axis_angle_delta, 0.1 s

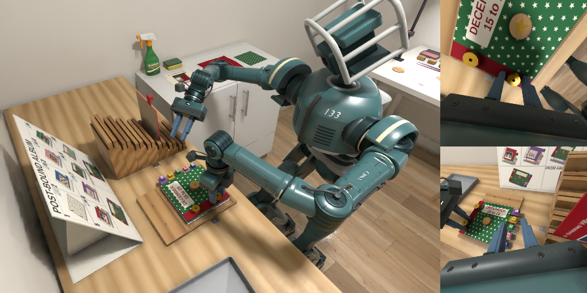R 516 -198 144, 67 47 -58, 58 -82 0, 28. L 489 17 51, 0 0 -100, -93 -38 0, 33. Base. Camera 774 486 749, -39 -63 -67, -86 51 2

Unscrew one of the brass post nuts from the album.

left position: 0.0 0.0 0.0; rotation: -0.01 0.00 -1.00 29.8
